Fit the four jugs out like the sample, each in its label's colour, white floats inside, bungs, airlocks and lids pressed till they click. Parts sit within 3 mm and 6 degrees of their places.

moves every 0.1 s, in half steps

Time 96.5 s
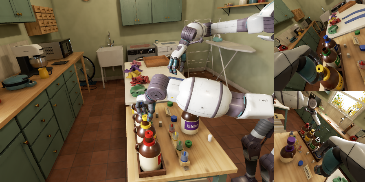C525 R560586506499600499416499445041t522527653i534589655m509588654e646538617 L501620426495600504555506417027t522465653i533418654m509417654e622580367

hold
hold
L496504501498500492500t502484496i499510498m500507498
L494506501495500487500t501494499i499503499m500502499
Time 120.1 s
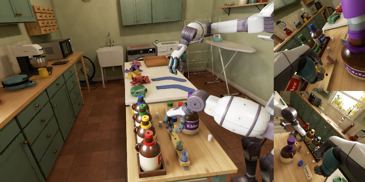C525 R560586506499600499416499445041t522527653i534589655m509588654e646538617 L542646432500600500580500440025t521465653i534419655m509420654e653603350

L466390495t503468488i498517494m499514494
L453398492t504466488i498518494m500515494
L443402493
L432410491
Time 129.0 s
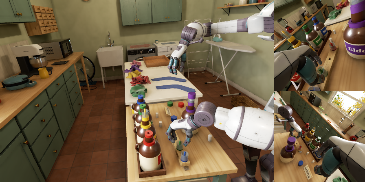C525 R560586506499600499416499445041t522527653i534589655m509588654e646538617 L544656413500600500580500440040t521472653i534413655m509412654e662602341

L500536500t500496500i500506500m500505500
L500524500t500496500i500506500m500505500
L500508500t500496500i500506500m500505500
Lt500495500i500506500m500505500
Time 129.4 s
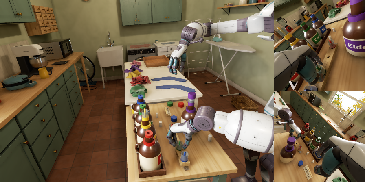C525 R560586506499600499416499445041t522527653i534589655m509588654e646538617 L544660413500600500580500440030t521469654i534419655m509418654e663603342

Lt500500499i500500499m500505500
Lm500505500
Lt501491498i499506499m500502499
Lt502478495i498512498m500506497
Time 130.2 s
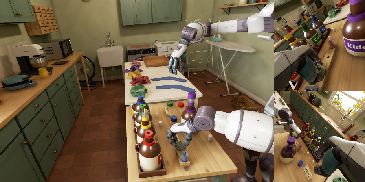C525 R560586506499600499416499445041t522527653i534589655m509588654e646538617 L544660413500600500580500440025t521467653i534421655m509421654e663603342

hold
L500478500
L498454500
L493430504t503475493i498515496m500510496
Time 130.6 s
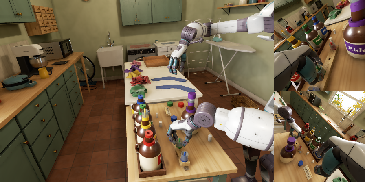C525 R560586506499600499416498445041t522527653i534589655m509588654e646538617 L544654413500600500580500440025t521466653i534420655m509421654e662602341

L488422511i498515495
L473414527
L457410543
L447414553t504473492m499511496
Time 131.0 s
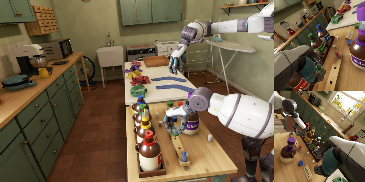C525 R560586506499600499416499445041t522527653i534589655m509588654e646538617 L538637420500600500580500440025t521467653i534421655m509421654e655598343

L443420556
L441422557
L439424557
L438428559
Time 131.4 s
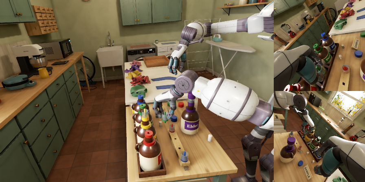C525 R560586506499600499416499445041t522527653i534589655m509588654e646538617 L526621431500600500580500440025t521467653i534421655m508421654e640593353

L438432561
L435434564
L433436565t504471491i497516494m500511495
L431440567t504468490i497518494m500513495e434450569
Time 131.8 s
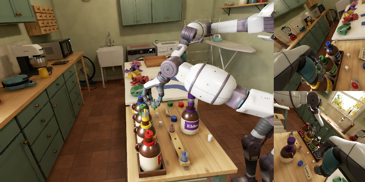C525 R560586506499600499416499445041t522527653i534589655m509588654e646538617 L512608444501600500580500440025t521467653i534421655m509421654e625585367

L431450567t504466488m500514494e439448572
L434466562
L443486554
L461510538
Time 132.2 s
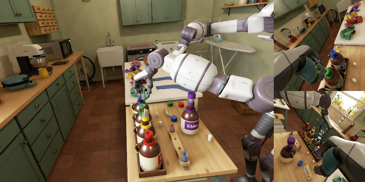C525 R560586506499600499416499445041t522527653i534589655m509588654e646538617 L500602457501600500580499440025t521466653i535421655m509421654e614575382

L478522521
L491524506
L496514501t504473492i497516495m499511496
L500508500t503477493i497514495m499509496
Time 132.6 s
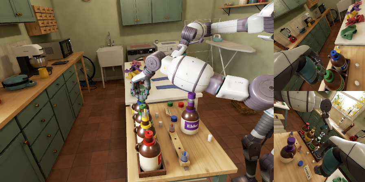C525 R560586506499600499416499445041t522527653i534589655m509588654e646538617 L498606458500600500580500440025t521466653i535421655m509421654e613575386

hold
hold
hold
hold
hold
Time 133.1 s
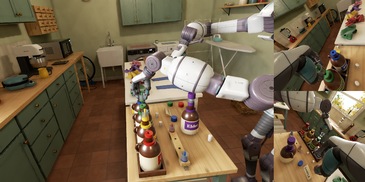C525 R560586506499600499416499445041t522527653i534589655m509588654e646538617 L498606459500600500580500440025t521466653i534420655m509420654e613575386

L500508498502500501500
L498514499506500501500
L500518498
L498514499
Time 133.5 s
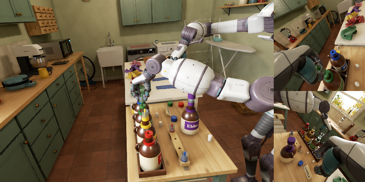C525 R560586506499600499416499445041t522527653i534589655m509588654e646538617 L498609458500600503580502440025t521466653i534420655m509420654e614577385

L500510500
L500512500
L500510502
L500508500
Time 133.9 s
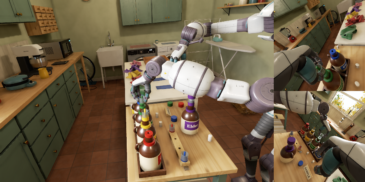C525 R560586506499600499416499445041t522527653i534589655m509588654e646538617 L498611458500600503580502440025t521466653i534420655m509420654e615578386

hold
hold
hold
L500510500
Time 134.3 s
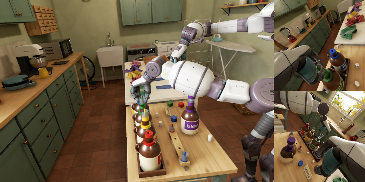C525 R560586506499600499416499445041t522527653i534589655m509588654e646538617 L498611458500600503580502440025t521466653i534420655m509420654e615578386

L500522500
L500530500
L500530500
L500532500t504475493i497516495m500509497
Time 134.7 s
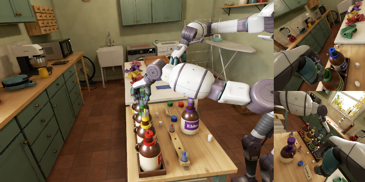C525 R561586506499600499416498445041t522527653i534589655m509588654e646537617 L498615458499600503580503440025t521467653i534421654m509421653e615580386

L500538500t504472492i497517495m499510497
L500540500t504468490m499513495
Lt504466489i497518495m499514495
L498534499
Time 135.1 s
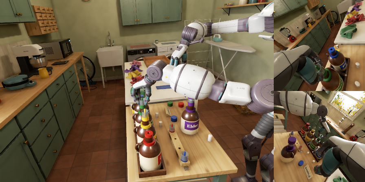C525 R561586506499600499416499445041t522527653i534589655m509588654e646538617 L498615459499600503580503440024t520466653i534422654m508421653e616580387

hold
hold
L498518499
L500506498
L498500500
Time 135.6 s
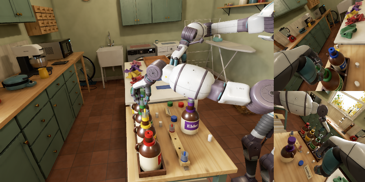C525 R560586506499600499416499445041t522527653i534589655m509588654e646538617 L498615459499600503580502440024t520466653i534422655m508421653e615580386

L500498500
L500498500
hold
hold
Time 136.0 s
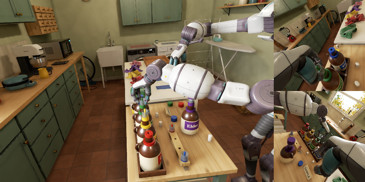C525 R560586506499600499416498445041t522527653i534589655m509588654e646538617 L498615459499600503580502440025t520467653i534421655m508421654e615580386

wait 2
Lt502482495i499509497m500507497
L500502500t499500500i500501500m500501500
L500504500t500501500i500499500m500499500
hold
Lt500499500i499499500m500499500
L500500500t500500499i500499500m500499500
L500480500t500504500i500495500m500495500
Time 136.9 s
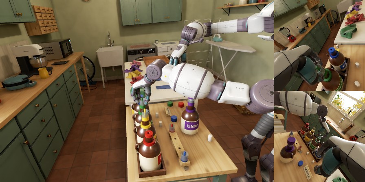C525 R560586506499600499416498445041t522527653i534589655m509588654e646537617 L498615459499600503580502440030t520470653i534419655m508419654e615580386

L500454500t501507499i500489499m500489500
L505434503t501509500i499487499m501487500
L514436509500502500500t501505500i500491500m501492501e490474490
L532456521500506498500i500497500e497488486
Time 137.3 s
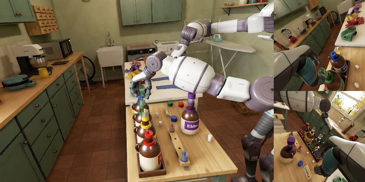C525 R560586506499600499416499445041t522527653i534589655m509588654e646537617 L499603459499600503580502440050t521478653i533407655m509407654e614576385

L550478530500508498500
L571516533500510498500t500499500
L586540527498514500500
L591560514498516500500
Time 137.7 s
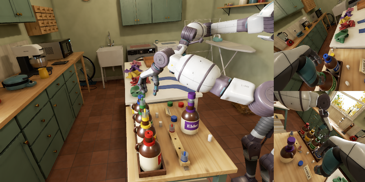C525 R560586506499600499416499445041t522527653i534589655m509588654e646538617 L512604465499600502575502434050t521477653i534407655m509407655e618581380

L590574498500518498500
L582582483500518498500
L574588473500518498500
L565594462500518498500
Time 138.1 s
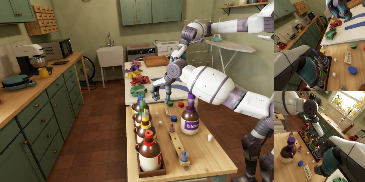C525 R560586506499600499416498445041t522527653i534589655m509588654e646538617 L529619463499600501567501426049t521477653i534407655m509407655e629592371

L558596456500518498500
L546596452500516498500
L539594456500514498500
L525580466500510498500
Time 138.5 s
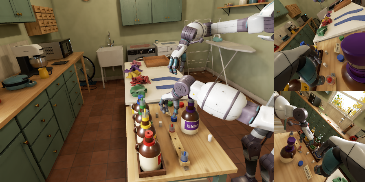C525 R560586506499600499416498445041t522527653i534589655m509588654e646538617 L539638454500600500558501419049t521477653i534407655m509407655e640600362

L515562478500506498500
L504536491
L501522498
L500510500500502500500
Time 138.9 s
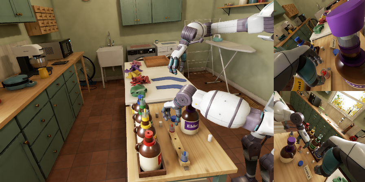C525 R560586506499600499416499445041t522527653i534589655m509588654e646538617 L541647451500600500556500417049t521477653i534407655m509407655e643602361

hold
hold
hold
hold
L500522500t500497500i500504500m500504500
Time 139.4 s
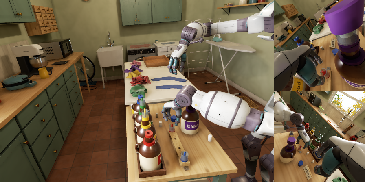C525 R560586506499600499416499445041t522527653i534589655m509588654e646538617 L541648451500600500555500417049t521477653i534407655m509407655e643602361

L500542500t500495500i500505500m500506500
L502556500i500505500
L500548500t500496500i500505500m500506500
L500536500t500497500i500505500m500506500
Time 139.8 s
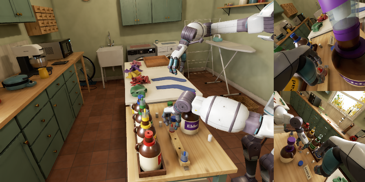C525 R560586506499600499416499445041t522527653i534589655m509588654e646538617 L541657451501600500555500417039t521472653i534413655m509413655e645605363

L500522500t500497500i500505500m500506500
L500510500t500496500i500505500m500506500
Lt500496500i500505500m500506500
Lt500501500i500505500m500501500
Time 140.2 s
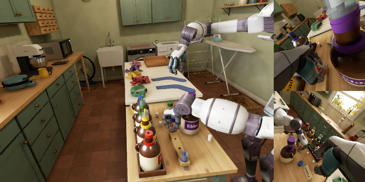C525 R560586506499600499416499445041t522527653i534589655m509588654e646538617 L541660451500600500555500417030t521470653i534418655m509420655e646606364

Lt500494499i499503499m500503498
Lt502481495i499508497m499508496
Lt503469491i498512496m499514494
Lt502476493i499510497m499511496
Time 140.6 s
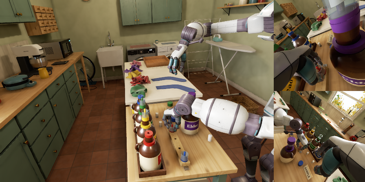C525 R560586506499600499416499445041t522527653i534589655m509588654e646538617 L541660451500600500555500417026t522468653i534420654m509421654e646606364

Lt502477494i498511497
Li498512497m500511496
Lt502477494
Lt502476493
L500486500t502475492i498513496m499512495
